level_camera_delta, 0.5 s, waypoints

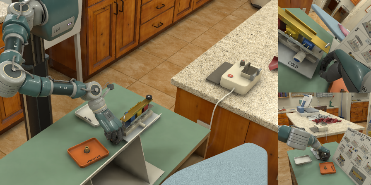R -41 1179 1277, 0 100 1, 80 1 -60, 19, tips 15 29 124, 24 63 125, 6 63 125, -10 41 64, -21 39 58. Base. Camera 2045, 3 59 80, 100 -5 0

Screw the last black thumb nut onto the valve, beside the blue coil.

R500424500500479500485t500510498i499496499m500494498r500500496l500500496 B500500500
